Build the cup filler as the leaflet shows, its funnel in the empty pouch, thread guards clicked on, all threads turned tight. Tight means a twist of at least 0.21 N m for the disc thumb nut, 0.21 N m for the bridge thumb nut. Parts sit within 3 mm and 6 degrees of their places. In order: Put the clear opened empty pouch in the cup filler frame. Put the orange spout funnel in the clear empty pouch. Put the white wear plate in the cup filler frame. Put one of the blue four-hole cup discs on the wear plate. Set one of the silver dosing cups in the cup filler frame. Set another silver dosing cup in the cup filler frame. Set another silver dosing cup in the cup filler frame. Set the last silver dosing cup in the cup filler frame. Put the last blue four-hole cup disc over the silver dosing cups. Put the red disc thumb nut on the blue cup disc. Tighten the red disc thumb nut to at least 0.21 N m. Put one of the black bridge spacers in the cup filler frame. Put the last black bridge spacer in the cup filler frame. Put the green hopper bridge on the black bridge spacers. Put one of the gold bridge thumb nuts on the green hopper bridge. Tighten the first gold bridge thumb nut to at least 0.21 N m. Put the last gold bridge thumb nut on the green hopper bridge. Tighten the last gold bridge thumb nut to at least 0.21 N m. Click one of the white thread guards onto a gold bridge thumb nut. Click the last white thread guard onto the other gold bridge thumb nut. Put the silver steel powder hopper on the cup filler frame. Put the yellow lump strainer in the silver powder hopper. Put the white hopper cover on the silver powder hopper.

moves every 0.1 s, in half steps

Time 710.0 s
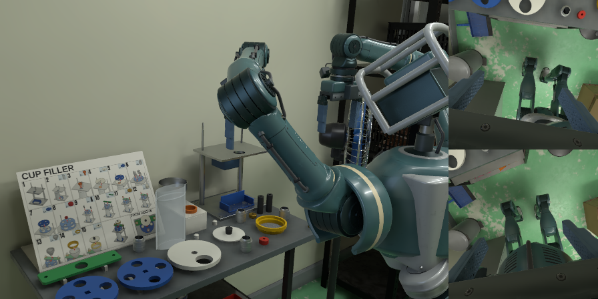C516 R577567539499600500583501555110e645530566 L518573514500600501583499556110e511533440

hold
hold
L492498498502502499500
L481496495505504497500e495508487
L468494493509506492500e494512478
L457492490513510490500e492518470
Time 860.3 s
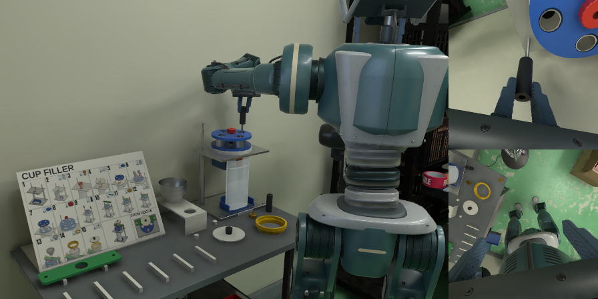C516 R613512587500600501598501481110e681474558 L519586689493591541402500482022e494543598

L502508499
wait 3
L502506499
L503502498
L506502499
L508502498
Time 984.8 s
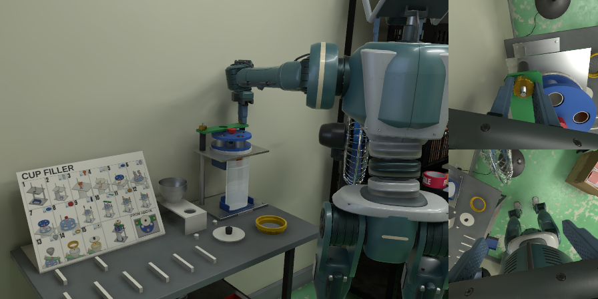C516 R633512604500600501598501482110e701473576 L519598689500600500532500405027e513543614

L500500500
L500500500500504500500
L500500500500522500500
L500500500500540500500
L500500500500534500500
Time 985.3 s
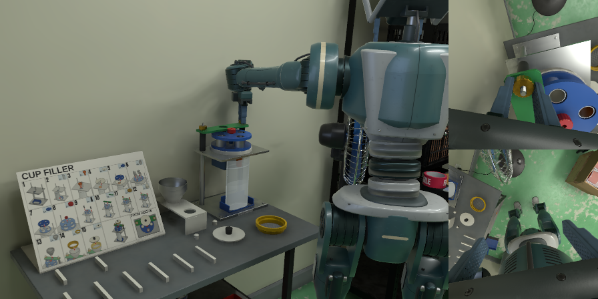C516 R633512604500600501598501482110e701473576 L519598689500600500518500402028e513543614

L502500499500516500500
hold
hold
L502500499500504500513
hold
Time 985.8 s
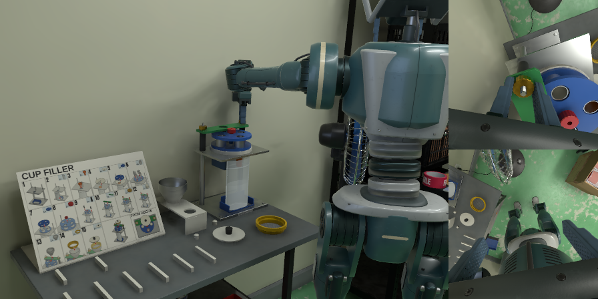C516 R633512604500600501598501482110e701473576 L519598689500600500512500401032e513544614

hold
hold
hold
hold
L498480501500498500500
L497462499500498500493
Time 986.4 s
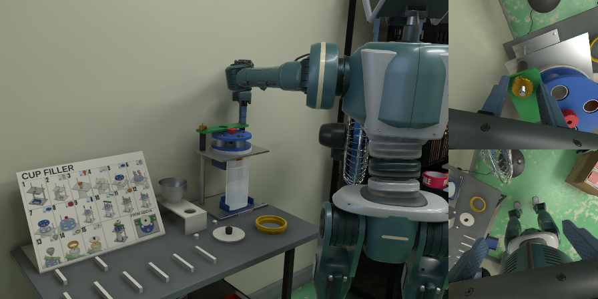C516 R633512604500600501598501482110e701473576 L519596689500600500512500401041e513543614

L493456488
L486460471500502500500
L471472445500506500500
L459486422500510500500
L450498402499514498500
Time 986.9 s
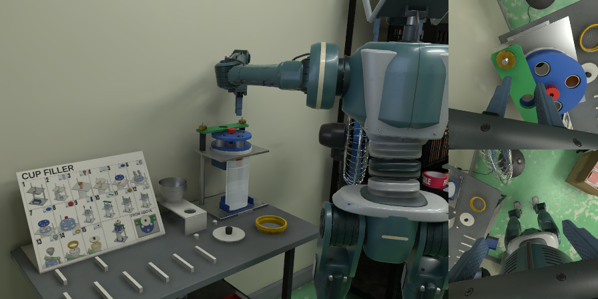C516 R633512604499600500598501482110e701474576 L513587678500600501508501400034e502540603

L450506395499516498500
L450516391500516500500
L452522394500516500500
L453530396497518499500
L454538398497518499500
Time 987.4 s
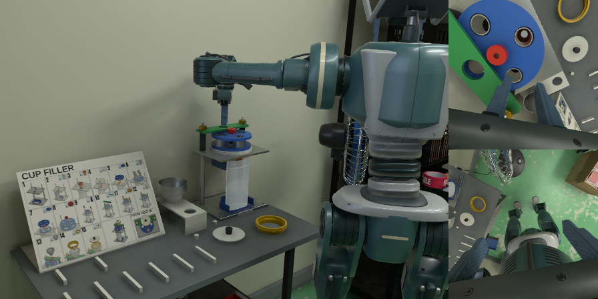C516 R633512604499600500598501482110e701474576 L499592649500600501492501400034e488535574

L457546400499516498500e483468404
L458554402500516500500
L463562406500516500500
L465570409500516500500
L469578416500516500500
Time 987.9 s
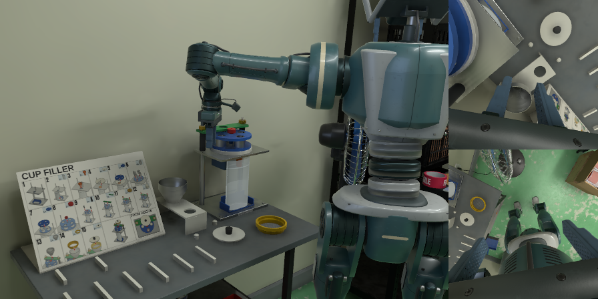C516 R633512604500600500598501482110e701474576 L488608623499600501477501403034e486526552

L473582423498516501500
L476590429498514501500e501498486
L479594434500512500500
L482600439500512500500
L486604443500512500500
